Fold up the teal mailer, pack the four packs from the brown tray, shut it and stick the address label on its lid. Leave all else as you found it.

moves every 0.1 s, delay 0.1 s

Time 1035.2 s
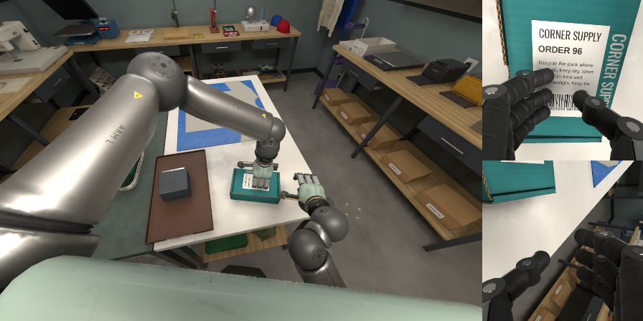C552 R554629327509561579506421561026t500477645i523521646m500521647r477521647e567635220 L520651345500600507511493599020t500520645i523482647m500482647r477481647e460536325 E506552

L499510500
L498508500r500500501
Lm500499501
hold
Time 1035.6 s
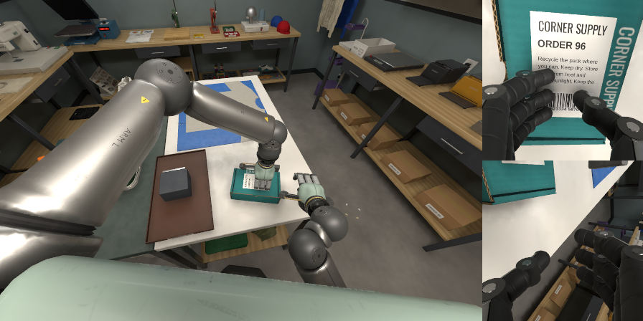C552 R554629328509561579506421561026t500477645i523521646m500521647r477521647e568635221 L521653345500600507511493599019t500520645i523483646m500483646r477482646e463538326 E506552

Lr500499502
Lm500498502
Li500498501
hold
hold
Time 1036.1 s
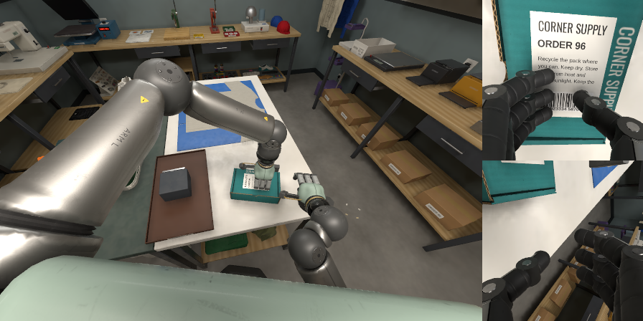C552 R554629328509561579506421561026t500477645i523521646m500521647r477521647e568635221 L521653345500600507511493599019t500520645i523483646m500483646r477483646e462538326 E506552

L499501501t500499499m500497501
L499494502r500498502
L500490510m500497501
L501489517i500501500m500501500r500501500
R499499497500500500500 L501495521t500501501r500501499e508500498
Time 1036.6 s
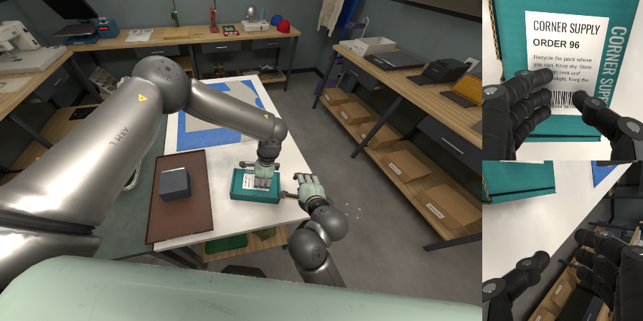C552 R554629327509561579506421561026t500477645i523521646m500521647r477521647e567634220 L521651346500600507511493599021t500519644i523481647m500481647r477481648e462537325 E506552

R499499498 L501504520
L501511512
L500514504e500518502
L499510500e498516502
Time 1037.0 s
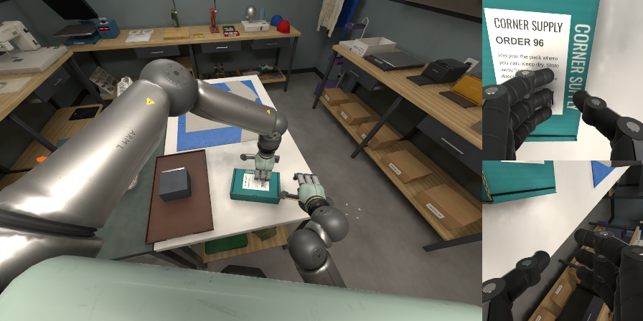C552 R554629327509561579507421561026t500477645i523521646m500521647r477521647e567634220 L522652355500600507511493599020t500520645i523482647m500482647r477482647e465539324 E506552

L499510500
Li500499500
L499508501i500498501m500498501
L499502501r500498502
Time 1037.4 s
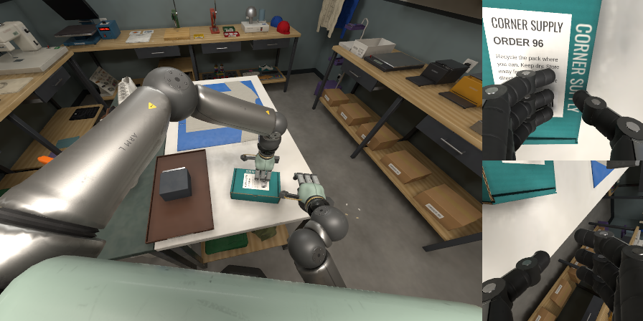C552 R554629328509561579506421561026t500477645i523521646m500521647r477521647e567635221 L522653356500600507511493599019t500520645i523483646m500483646r477483645e465542326 E506552

L497495501i500498501r500498502
L486491501
L475489501
L468495501r500501500
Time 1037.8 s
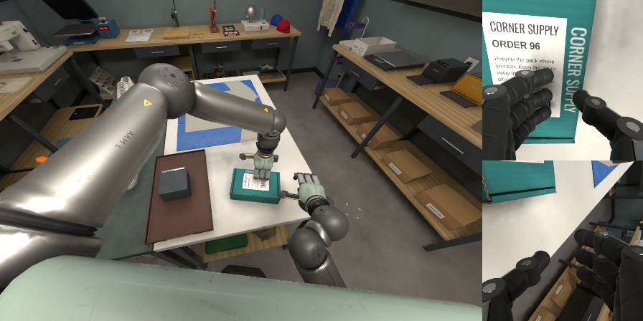C552 R554629327509561578507421561026t500477645i523521646m500521647r477521647e566635220 L519651355500600507511493599021t500520645i523482647m500481647r477481647e461539325 E506552

R498498498500500500500 L469503501i500501500r500501499
R499499499 L480511501m500501500
L493514501
L500511499
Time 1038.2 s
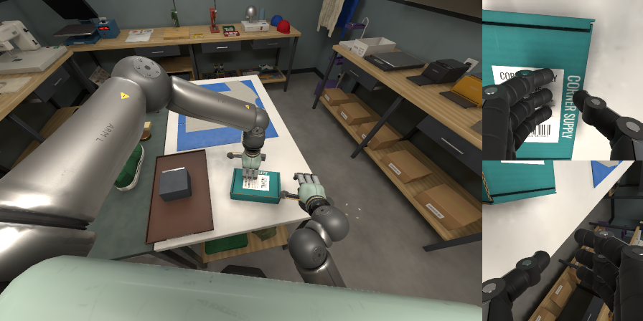C552 R555629327509561578507421561026t500477645i523521646m500521647r477521647e567635220 L509652357500600508511492599021t500520645i523482647m500482647r477482647e452539327 E506552

Li500499500
Lm500499501
L500509501r500497502
Li500497501
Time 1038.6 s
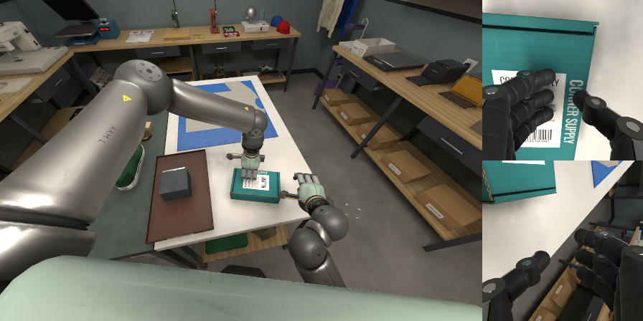C552 R554629328509561579507421561026t500477645i523521646m500521647r477521647e567635221 L508653357500600507511493599019t500520645i523484646m500483646r477484645e452540328 E506552

Lm500498502
R500500500 Lr500496503
hold
L501507500t500502500i500495502m500496503r500494503
L501501500t500506499i500490501m500491502r500489502
L500492500t500509500i500485501m500486502r500484502
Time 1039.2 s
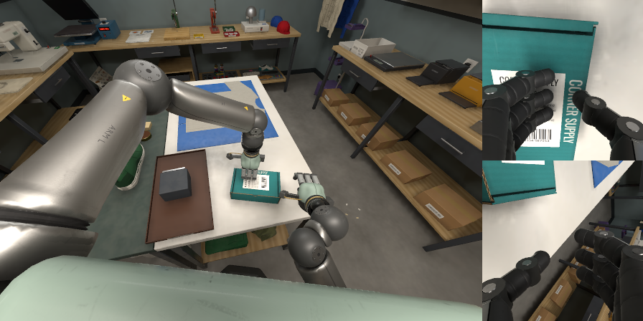C552 R554629328509561578507421561026t500477645i523521646m500521647r477521647e567635221 L509652357500600507511493599020t500520645i523483646m500482646r477483646e452539328 E506552

L499478498t500511500i500483500m500482501r500480501
L495465496t500511500i500490499m500487499r500487499e493474497
L484459492i500497499m500495499r500496499
L473460490m500500499r500501499
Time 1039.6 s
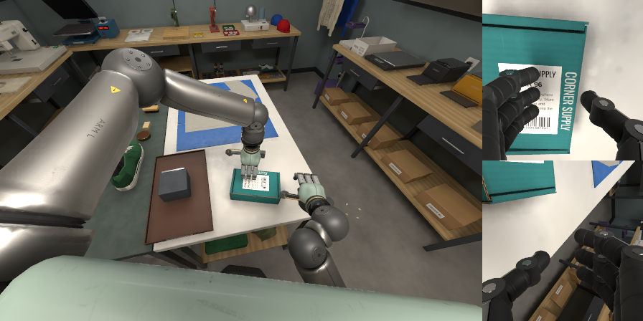C552 R554629327509562578507421561026t500477645i523521646m500521647r477521647e566635219 L507644356500600507511493599046t500530645i523466647m500466648r477465647e449533326 E506552

L467461489i500501500r500503500
L465463489
L469467490m500501500
L475472491
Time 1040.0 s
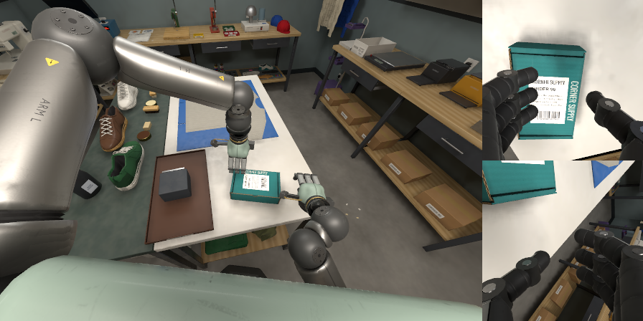C552 R554629327509561578507421561026t500477645i523521646m500521647r477521647e567635220 L495628352500600508511492599051t500534645i523467646m500466647r477467647e434520323 E506552

L481478493
L486484494
L492491497
hold
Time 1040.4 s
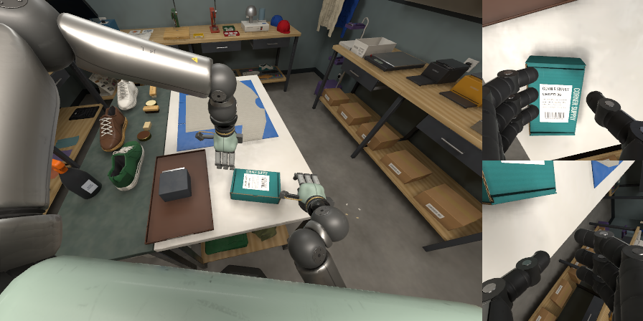C552 R554629327509561578507421561026t500477645i523521646m500521647r477521647e567635220 L486618349500600508511492599050t500535645i523467646m500467647r477467647e424514320 E506552

hold
hold
hold
hold
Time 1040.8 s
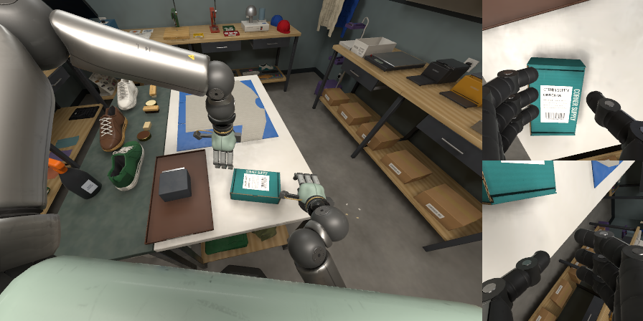C552 R554629327509561578507421561026t500477645i523521646m500521647r477521647e567635220 L485617349500600508511493599050t500535645i523467646m500467647r477467647e423514319 E506552

hold
hold
hold
hold
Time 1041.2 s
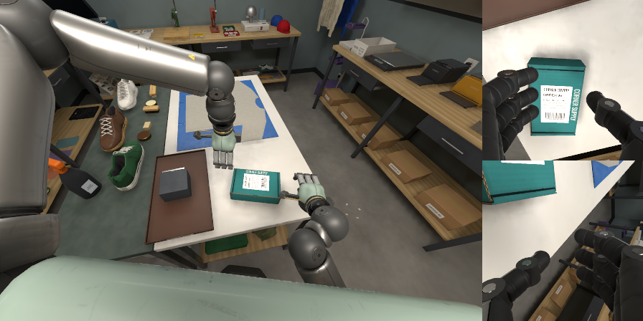C552 R554629327509561578507421561026t500477645i523521646m500521647r477521647e567635220 L485617349500600508511493599050t500535645i523467646m500467647r477467647e423514319 E506552

hold
hold
hold
hold
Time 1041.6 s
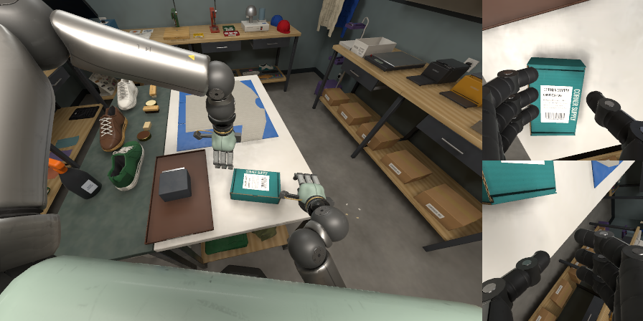C552 R554629327509561578507421561026t500477645i523521646m500521647r477521647e567635220 L486617349500600507511493599050t500535645i523467646m500467647r477467647e423514319 E506552

done
